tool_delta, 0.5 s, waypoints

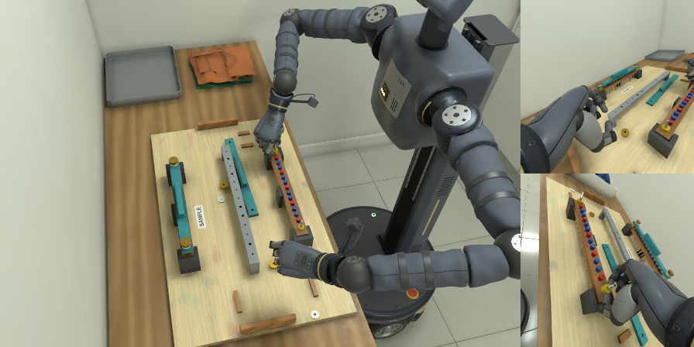R 52 1065 1037, 1 100 -5, -45 -4 -89, 4, tips 18 33 106, 18 59 108, 7 45 64, -10 43 57, -22 42 52. L 80 977 620, -14 83 53, 95 26 -16, 8, tips 18 -30 106, 18 -64 108, 7 -44 74, -10 -40 66, -21 -39 59. Base. Camera 1143, 1 75 67, 100 -1 0

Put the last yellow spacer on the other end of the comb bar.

R500500502500500500498t500501500i500499500m500500500r500500500l500500500 L500500500500500500501t500500500m500500499r500500500l500500500 B500500500
